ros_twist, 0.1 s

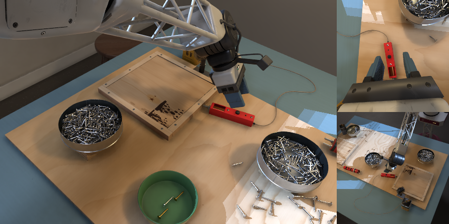R 1152 -14 102, 16 -50 -85, -95 -31 0, 48. Camera 571 -214 601, 57 42 -70, 64 -77 6

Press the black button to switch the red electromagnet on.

twist: {linear: {x: -0.011, y: -0.054, z: -0.134}, angular: {x: 0.00, y: 0.00, z: 0.00}}
gripper: {position: 0.048}
